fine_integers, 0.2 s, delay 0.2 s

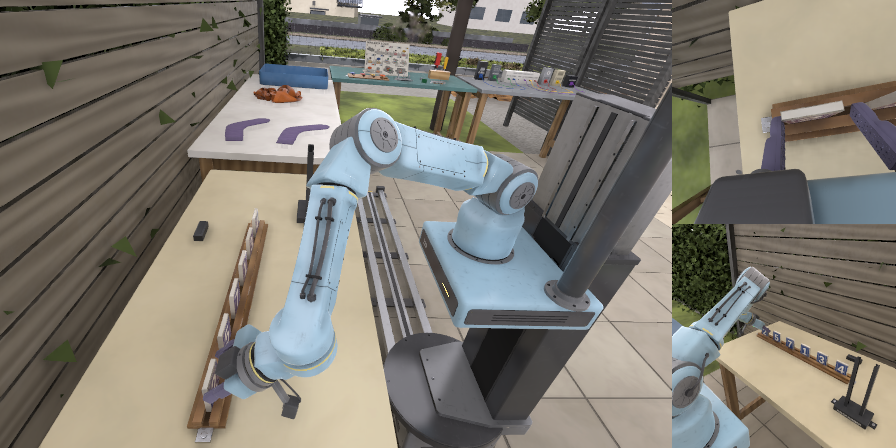R 648 391 66, 72 -1 -70, 0 -100 0, 66. Camera 513 711 596, -8 -84 -54, -100 5 8
64782,39090,6606,28880,-23,12235,6599

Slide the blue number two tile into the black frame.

64928,39012,6381,28884,-25,12240,4699
